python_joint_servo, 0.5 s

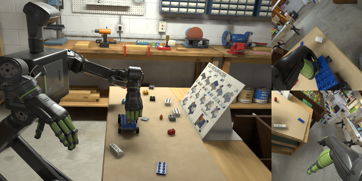R joints 95 100 -67 123 -90 80 -156, 356 -421 187, 0 0 -100, 100 0 0, 96, tips 15 -12 123, 21 106 124, 4 106 125, -13 107 122, -28 104 102. L joints 68 23 -60 97 77 -76 -10, 469 -18 64, 0 1 -100, -26 96 1, 0, tips 17 -40 106, 19 -51 108, 7 -43 73, -10 -40 65, -21 -39 58. Torso joints 321. Base. Camera 710 -975 563, -21 92 -33, 97 24 5
right.servo_j([1.655, 1.745, -1.172, 2.151, -1.579, 1.391, -2.717])
right.gripper.move(0.096)
right.move_thumb(0.015, -0.012, 0.123)
right.move_index(0.021, 0.106, 0.124)
right.move_middle(0.004, 0.106, 0.125)
right.move_ring(-0.013, 0.107, 0.122)
right.move_little(-0.028, 0.104, 0.102)
left.servo_j([1.181, 0.397, -1.039, 1.692, 1.336, -1.331, -0.169])
left.gripper.move(0.000)
left.move_thumb(0.017, -0.040, 0.106)
left.move_index(0.019, -0.051, 0.108)
left.move_middle(0.007, -0.043, 0.073)
left.move_ring(-0.010, -0.040, 0.065)
left.move_little(-0.021, -0.039, 0.058)
torso.move(0.321)
base.move(0.000, 0.000, 0.000)

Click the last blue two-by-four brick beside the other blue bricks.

right.servo_j([1.653, 1.745, -1.175, 2.149, -1.581, 1.387, -2.718])
left.servo_j([1.151, 0.405, -1.072, 1.684, 1.316, -1.283, -0.187])
left.move_thumb(0.018, -0.047, 0.102)
left.move_index(0.021, -0.043, 0.103)
left.move_middle(0.007, -0.043, 0.067)
left.move_ring(-0.010, -0.041, 0.059)
left.move_little(-0.021, -0.040, 0.054)
